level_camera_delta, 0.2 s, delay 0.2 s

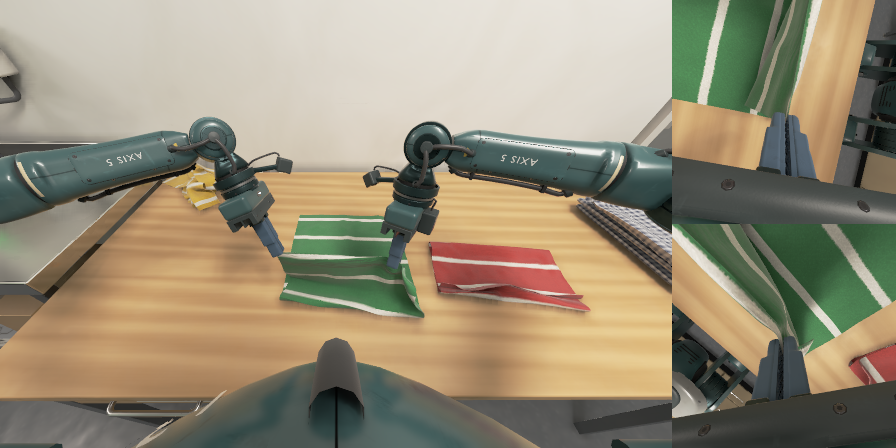R 109 346 272, -11 96 -26, 52 28 81, 3. L -114 336 292, 38 87 -31, 0 -34 -94, 2. Base. Head 0 43. Camera 1281, 0 68 73, 100 0 0

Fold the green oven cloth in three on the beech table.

R498486455505476507499 L498483448502500500498 B500500500
